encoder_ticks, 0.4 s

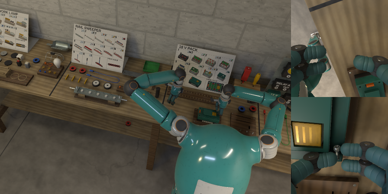R joints 101 43 -69 111 -92 92 -99, 419 -26 66, 5 1 -100, 99 15 5, 4, tips 0 -11 129, 12 10 130, -12 10 130. L joints 135 99 -99 132 -66 87 36, 343 282 173, 0 0 -100, 93 -37 0, 33, tips 0 26 129, 12 -24 131, -12 -24 131. Torso joints 437. Base. Camera -786 299 1485, 64 10 -76, 22 -97 6
3202,2539,1259,3312,1002,3091,920,4,0,-11,129,12,10,130,-12,10,130,3589,3177,917,3555,1294,3033,2458,33,0,26,129,12,-24,131,-12,-24,131,437,0,0,2048

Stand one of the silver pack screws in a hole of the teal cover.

3204,2533,1259,3303,1002,3090,885,3,0,-10,130,12,9,130,-12,9,130,3589,3177,916,3555,1294,3033,2457,34,0,26,129,12,-24,131,-12,-24,131,437,0,0,2048
